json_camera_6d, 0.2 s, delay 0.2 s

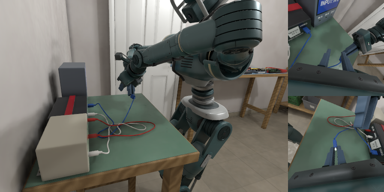R -66 -11 815, 9 86 -51, -72 -29 -62, 10. L -88 -46 721, -41 41 81, 66 -48 58, 34. Base. Camera 1238, 5 -94 -33
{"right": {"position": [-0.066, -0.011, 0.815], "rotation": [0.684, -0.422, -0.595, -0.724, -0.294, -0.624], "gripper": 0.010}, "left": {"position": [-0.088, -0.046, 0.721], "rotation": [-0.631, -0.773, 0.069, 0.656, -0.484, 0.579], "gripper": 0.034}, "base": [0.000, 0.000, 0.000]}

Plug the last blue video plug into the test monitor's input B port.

{"right": {"position": [-0.100, -0.024, 0.817], "rotation": [0.852, -0.382, -0.357, -0.515, -0.497, -0.698], "gripper": 0.000}, "left": {"position": [-0.090, -0.046, 0.720], "rotation": [-0.690, -0.724, 0.017, 0.631, -0.590, 0.504], "gripper": 0.034}, "base": [0.000, 0.000, 0.000]}
